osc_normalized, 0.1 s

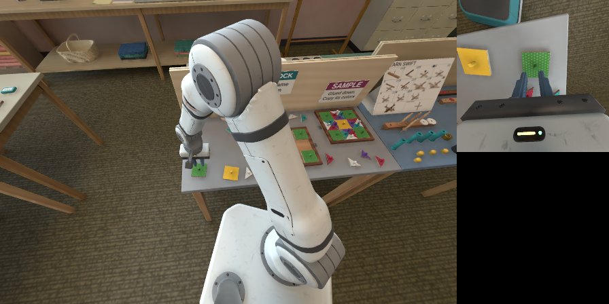R 312 387 66, 0 0 -100, -28 96 0, 22. Base. Camera -10 168 736, 52 14 -84, 25 -97 0

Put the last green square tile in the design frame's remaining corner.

[-0.005, 0.004, -0.038, 0.000, 0.000, 0.000, 0.60, 0.000, 0.000, 0.000]
